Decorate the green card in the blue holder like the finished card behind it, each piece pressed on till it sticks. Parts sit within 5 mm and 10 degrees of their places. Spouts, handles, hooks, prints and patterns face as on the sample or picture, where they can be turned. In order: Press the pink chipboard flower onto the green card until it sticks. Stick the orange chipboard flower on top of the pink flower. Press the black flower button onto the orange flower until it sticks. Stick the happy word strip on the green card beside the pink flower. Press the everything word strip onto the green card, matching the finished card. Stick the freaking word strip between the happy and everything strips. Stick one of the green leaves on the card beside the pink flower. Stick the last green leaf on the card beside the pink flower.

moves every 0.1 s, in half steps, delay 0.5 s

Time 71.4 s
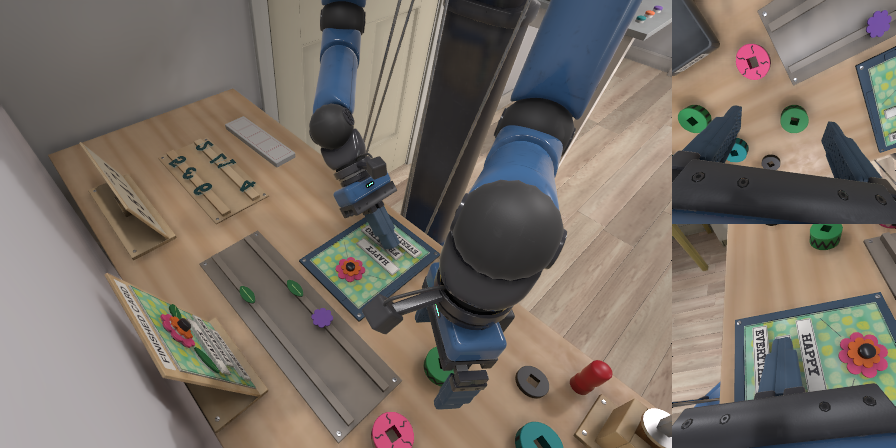C548 R527634358548568444424500434000e506580469 L534613296499600499493501600094e572577363

R498494502
hold
R500498500
hold
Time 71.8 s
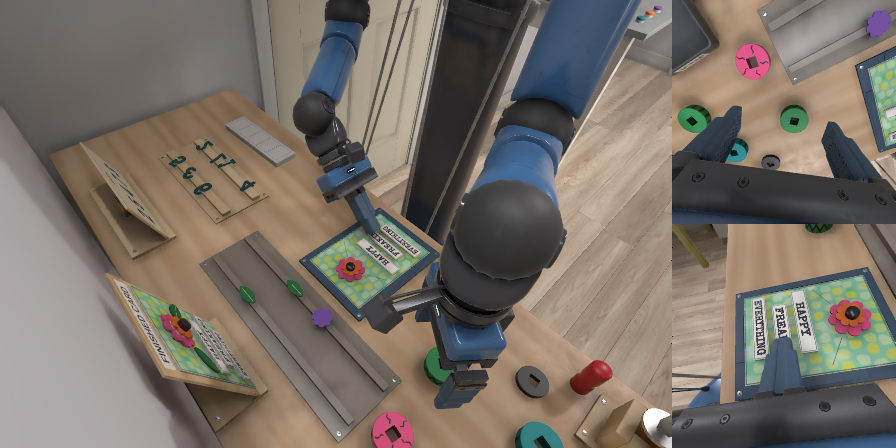C548 R521634365548568444424500434000e509579475 L534613296499600499493501600094e572577363

hold
R500490500
R496482498500500500533
R485474487
R470470470
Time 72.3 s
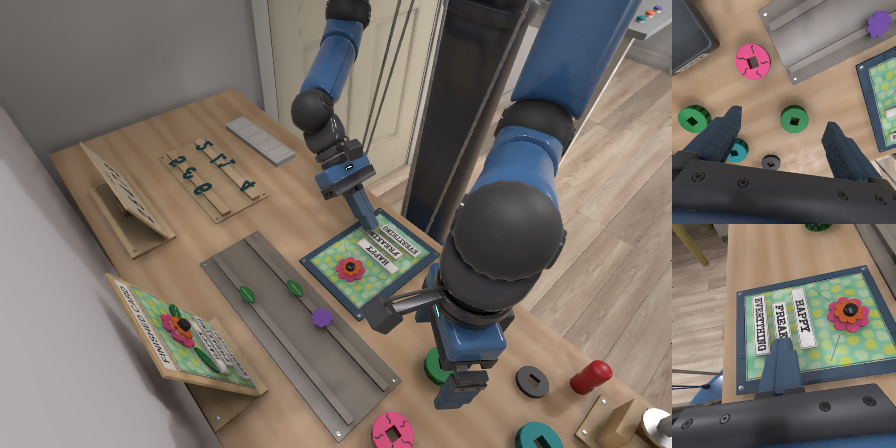C548 R520633365548568445425500434000e509579475 L534613296499600499493501600094e572577363

R453478450
R441488437
R434494431
R432500431
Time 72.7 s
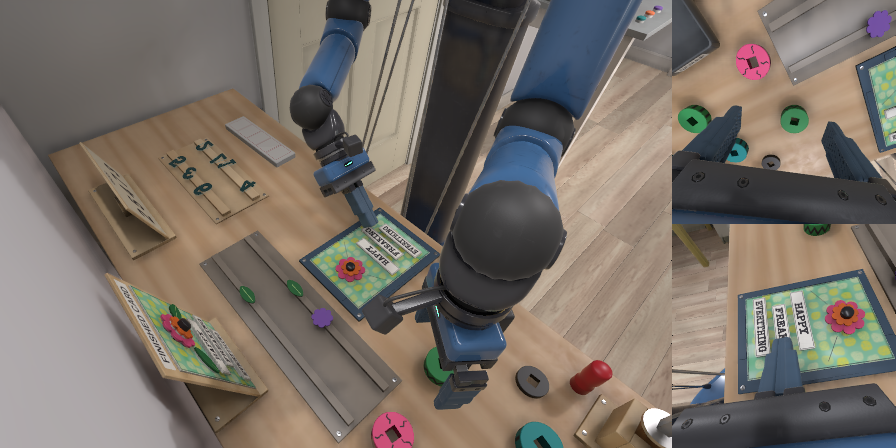C548 R519629364548568445425500434000e509580474 L534613296499600499493501600094e572577363

R432500433
R435498435
R443500443
R456500454
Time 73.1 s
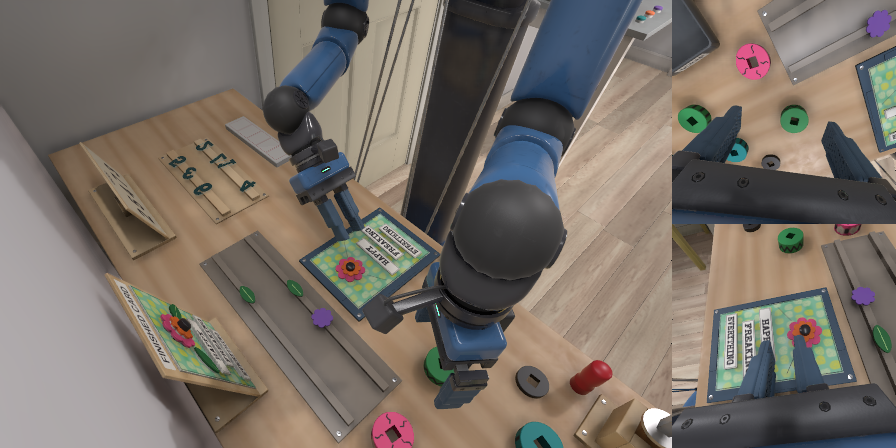C548 R507626351548568445425500434033e505581459 L534613295499600499493501600094e572577363

R470498470
R483498483
R492500494
hold
